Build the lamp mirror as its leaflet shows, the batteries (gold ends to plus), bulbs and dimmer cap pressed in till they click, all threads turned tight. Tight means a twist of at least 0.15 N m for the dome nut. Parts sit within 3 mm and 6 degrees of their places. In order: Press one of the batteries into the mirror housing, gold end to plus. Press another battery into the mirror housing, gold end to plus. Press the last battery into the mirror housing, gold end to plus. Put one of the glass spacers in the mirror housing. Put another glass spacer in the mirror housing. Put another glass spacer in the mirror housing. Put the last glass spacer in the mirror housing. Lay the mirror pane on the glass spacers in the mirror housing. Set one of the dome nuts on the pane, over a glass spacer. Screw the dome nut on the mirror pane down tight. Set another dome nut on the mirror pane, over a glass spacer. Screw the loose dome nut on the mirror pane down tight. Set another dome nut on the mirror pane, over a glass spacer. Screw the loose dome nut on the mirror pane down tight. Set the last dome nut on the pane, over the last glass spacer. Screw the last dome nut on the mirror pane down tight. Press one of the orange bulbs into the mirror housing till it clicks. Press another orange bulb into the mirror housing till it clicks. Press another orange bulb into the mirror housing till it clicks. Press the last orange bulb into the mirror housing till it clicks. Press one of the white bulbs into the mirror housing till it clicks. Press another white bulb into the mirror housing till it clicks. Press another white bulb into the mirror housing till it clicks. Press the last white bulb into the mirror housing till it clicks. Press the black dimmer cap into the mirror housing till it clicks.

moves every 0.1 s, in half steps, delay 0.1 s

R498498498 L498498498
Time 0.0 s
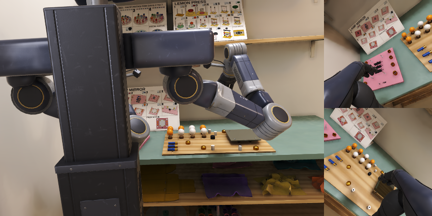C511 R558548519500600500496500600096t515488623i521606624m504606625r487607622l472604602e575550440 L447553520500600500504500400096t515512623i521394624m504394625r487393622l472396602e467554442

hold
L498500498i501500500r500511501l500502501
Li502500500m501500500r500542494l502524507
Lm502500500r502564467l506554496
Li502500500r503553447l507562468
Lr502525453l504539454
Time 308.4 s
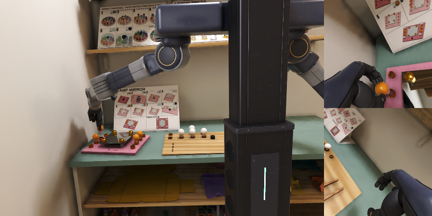C511 R628547567495599513468486594050t515514624i524579626m506579625r490541566l478539560e661550481 L403588594500600500529500404026t514473624i525432625m506433625r490457556l478458551e437521498

L502520496
L502520496
L502514496
L502510498
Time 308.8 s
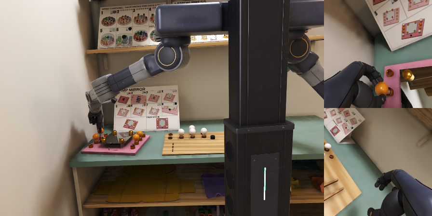C511 R628547567496599513468486594050t515514624i524579626m506579625r490541566l478539560e661550482 L403592593500600500529500404026t514473624i525432625m506433625r490457556l478458551e438523498

L502508498
hold
L502500500t506467487i496519494
hold
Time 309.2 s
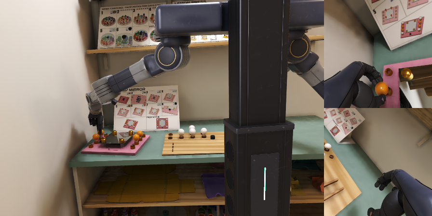C511 R628547567496599513468486594050t515514624i524579626m506579625r490541566l478539560e661550481 L403593593500600500529500404026t514473624i525432625m506433625r490457556l478458551e439524498

hold
L500506498
L502516498
L502518498
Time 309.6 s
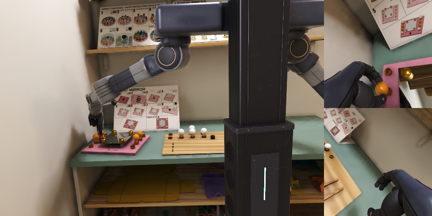C511 R628547567496599513468486594050t515514624i524579626m506579625r490541566l478539560e661550481 L403595593500600500529500404026t516473624i524431625m506433625r490457556l478458551e439525499

L502520496
L502528496
L502534498
L502534498t503466486i498518494
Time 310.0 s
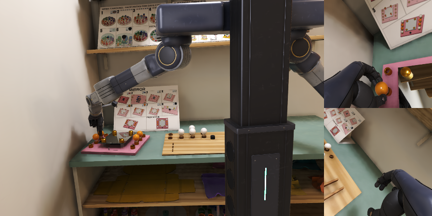C511 R629547567495599514468486594050t515514624i524579626m506579625r490541566l478539560e661550482 L403595594499600501529501404026t516474624i523432625m506434624r490457556l478458551e440526500

hold
hold
L502518496t501480494i499510498m500508497
L502504496t500498500i500501500m500501500
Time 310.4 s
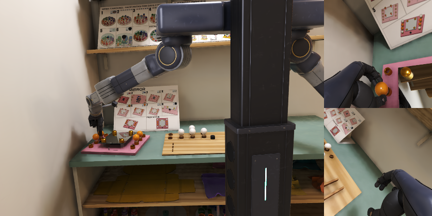C511 R629548567495599514468486593050t515514624i524579626m506579625r490541566l478539560e661550482 L403595594499600501529501404026t516474624i524432625m506434624r490457556l478458551e441526501

L500500498t500501500i500499500m500499500
L502498498t500502500i499497500m500497500
L502494496t500502500i499496500m500496500
L504486496t500500499i500498500m500498500
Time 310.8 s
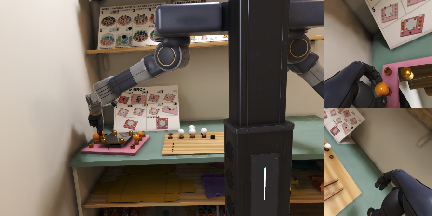C511 R628547568496599513468486594050t515514624i524579626m506579625r490541566l478539560e661550482 L403595594500600500529500404032t516477624i523429625m506431624r490457556l478458551e440526499

L516462496500504500500t500506500i500495500m500495500r500502502l500501502e484478486
L534444496500508500500t500505500i500497500m500495501r500501504l500501503e479470474
L566452493500516500500r500502507l501502506e482480466
L593472490500524500500e488492465
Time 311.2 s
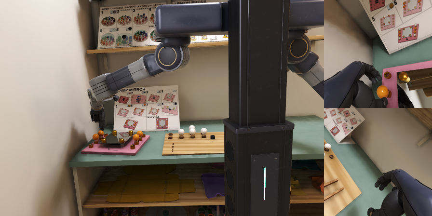C511 R628547567496599513468486594050t515514624i524579626m506579625r490541566l478539560e661550482 L408587593500600500525500403041t516482624i524425625m506426625r490458558l478459553e437522496

L607488489500526498500m500499500r500501503l500500503e493502473
L608496491500526498500t499500500r500500502l500500502e498508480
L608500491500526500500r500500502l500500502e499506488
L608500491500526500500e499502494
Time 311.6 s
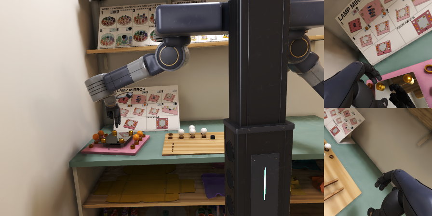C511 R628547567495599513468486594050t515514624i524579626m506579625r490541566l478539560e661550482 L431585592500600500505500400043t515482624i523425625m506425625r490459563l478460558e435522489

L608498491500526498500r500500502e502504502
L608498491500528498500l501500501e505508508
L608500491500528500500r500501501e505506512
L608500491500526500500e506504517
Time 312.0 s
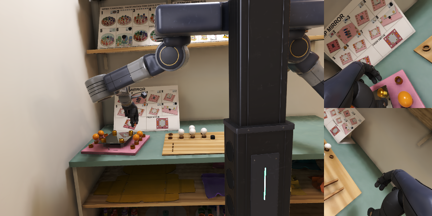C511 R628547567496599513468486594050t515514624i524579626m506579625r490541566l478539560e661550482 L454585590500600500484500401042t515482624i523425625m506425625r490459565l479460559e435522488

L606498491500526500500e506504523
L606498491500526498500e509506527
L607500489500526498500e511506533
L607500489500526500500e514504539
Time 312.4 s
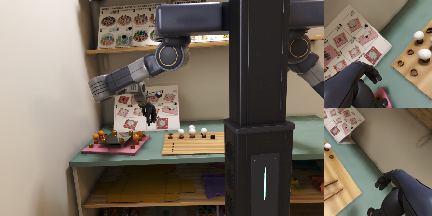C511 R628547567495599513468486594050t515514624i524579626m506579625r490541566l478539560e661550482 L478585589500600500465500406042t515482624i523425625m506425625r490460566l479460559e437523493

L606498491500526500500e517504543
L606498491500526500500e521506548
L608500491500526500500e526506552
L608500491500526498500e530506553
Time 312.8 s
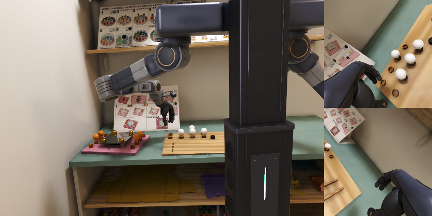C511 R628548567495599513468486594050t515514624i524579626m506579625r490541566l478539560e661550482 L502585587499600500447500415042t515482624i523425625m506425625r490460566l479460559e440524502

L605498489500526498500e534504555
L601498489500524500500e538504556
L588498491500518500500e537504550
L568500493e530504537
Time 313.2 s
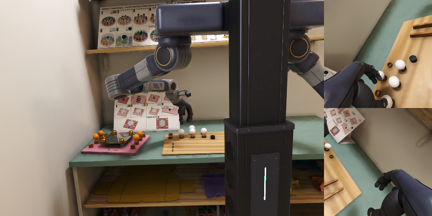C511 R628548567495599513468486594050t515514624i524579626m506579625r490541566l478539560e661550481 L525585585499600500432499427042t515482624i523425625m506425625r490460566l479460559e447525514

L536500496e518506518
L510498497e507504505
hold
L498498498502502500500
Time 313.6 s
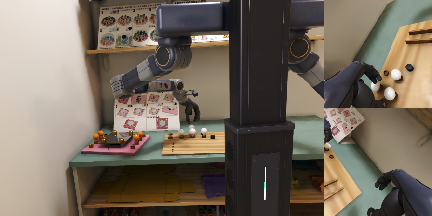C511 R628548567495599513468486594050t515514624i524579626m506579625r490541566l478539560e661550482 L532585585500600500431499428042t515482624i523425625m506425625r490460566l479460559e452526519

hold
L500500498500500500500
L500504498
L498520496
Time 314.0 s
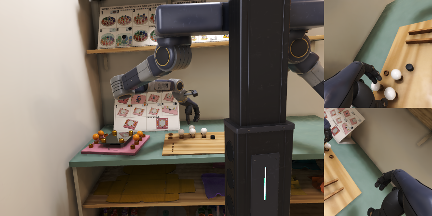C511 R628548567495599513468486594050t515514624i524579626m506579625r490541566l478539560e661550482 L532585585500600500430500428042t515482624i523425625m506425625r490460566l479460559e451526519

L496536496
L496544496
L498544498t500496500i500504500m500504500
L498534498t500495500
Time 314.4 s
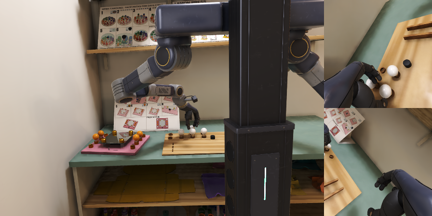C511 R628547567495599513468486594050t515514624i524579626m506579625r490541566l478539560e661550482 L531593584500600500430500428042t515482624i523425625m506425625r490460566l479460559e452530517

L500522498i500504500m500505500
L500510498t500496500i500504500m500505500
L500502498t500496500i500504500
Li500504500m500504500
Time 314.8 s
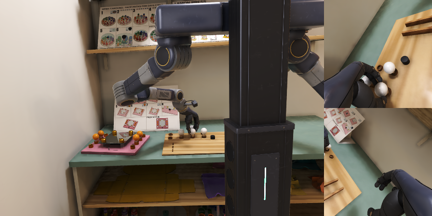C511 R628548567495599513468486594050t515514624i524579626m506579625r490541566l478539560e661550482 L531597584500600500430500428032t515477624i523430625m506431625r490460566l479460559e454532517

Lt501500500i500499500m501500500
Lt501487497i499505499m500506498r500500499l500500499
Lt502474492i499512497m499511496r500500497l500500497
L500498498t503466487i498517495m499516493
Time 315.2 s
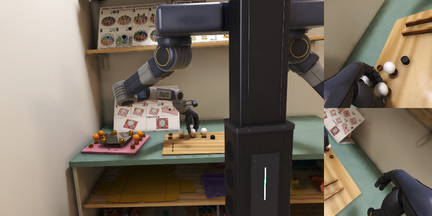C511 R628548567495599513468486594050t515514624i524579626m506579625r490541566l478539560e661550482 L531597584500600500430500428029t515475624i523431625m506432625r490460565l479460559e454532517

L500492498m499516493r500500497e499490506
L500482498t504467488i498518494m500518493r500500497l500500498
L495472494i498519494l501500498
L478464482500504498500r500500497l501499498
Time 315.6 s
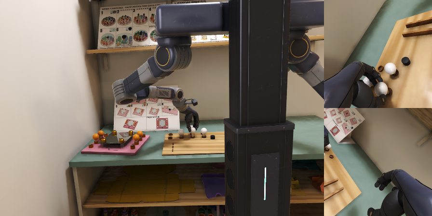C511 R628548567495599513468486594050t515514624i524579626m506579625r490541566l478539560e661550482 L531595584500600500430500428026t515474624i524432625m506433625r491460561l479460556e453531517

L456460468500510500500i497518494m499517493r500500497l500499498
L433472451500518500500
L415486438500524500500t504467487r499499498l500500498
L409494435498526500500e451480419
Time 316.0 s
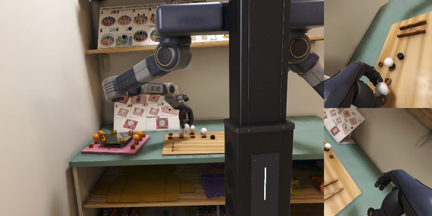C511 R628548567495599513468486594050t515514624i524579626m506579625r490541566l478539560e661550481 L520588576500600501424500435026t515474624i524433625m506433625r491460558l479459553e445527509

L407498439498528500500r499499499l500499498e461484420
L406500446500528500500e472492421
L402500450498528500500r500499499e480496428
L397500456498528500500e488496439
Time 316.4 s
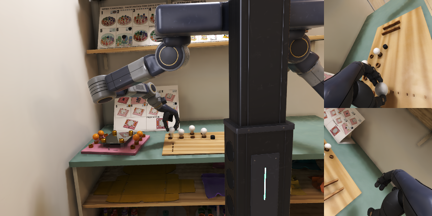C511 R628548567495599513468486594050t515514624i524579626m506579625r490541566l478539560e661550481 L499588564500600501412500452026t515474624i524433625m506433625r490459557l478459552e436524490

L396500463498528500500e491496453
L394500467498528500500r500498499e494496466
L392500471498528500500e494488481
L391500477500528500500e495486494
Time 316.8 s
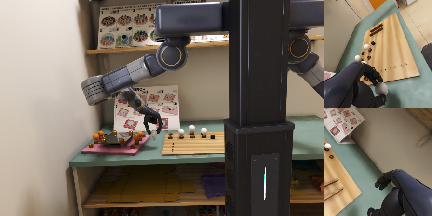C511 R628547567495599513468486594050t515514624i524579626m506579625r490541566l478539560e661550482 L476588556500600500404500472026t515474624i524433625m506433625r490458556l478458551e434523479

L393500481500526500500e497490506
L410498483498518500500e497490508
L430498487498510500500e497490508
L461500492e499494506
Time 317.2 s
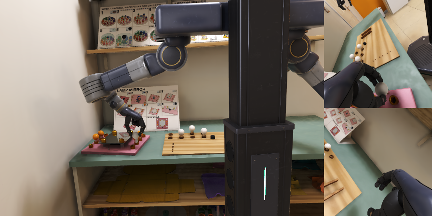C511 R628547567495599513468486594050t515514624i524579626m506579625r490541566l478539560e661550482 L455588552501600500401501488026t515474624i524433625m506433625r490457556l478458551e433521478

Le498496504
hold
hold
L502510502500500502500
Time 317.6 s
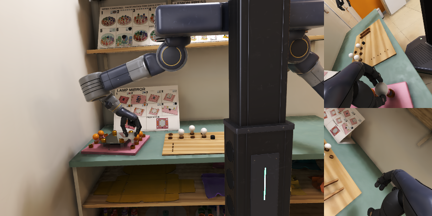C511 R628547567495599513468486594050t515514624i524579626m506579625r490541566l478539560e661550482 L452588551501600500401501488026t515474624i524433625m506433625r490457556l478458551e433520479

L502522502500500504500
L502522500
L500514500
L500510500
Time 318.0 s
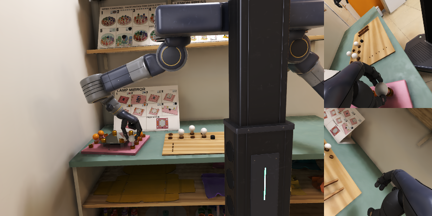C511 R628547567495599513468486594050t515514624i524579626m506579625r490541566l478539560e661550482 L452592552499600500401499488026t515474624i524433625m506433625r490457556l478458551e433521479

L502508498
hold
L500500498
hold
hold
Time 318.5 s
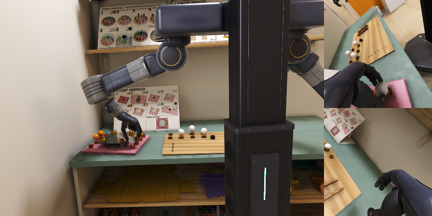C511 R628547567495599513468486594050t515514624i524579626m506579625r490541566l478539560e661550482 L452593552499600500401499488026t515474624i524433625m506433625r490457556l478458551e434522480

L502508498
L502518498
L502520498
L500520498
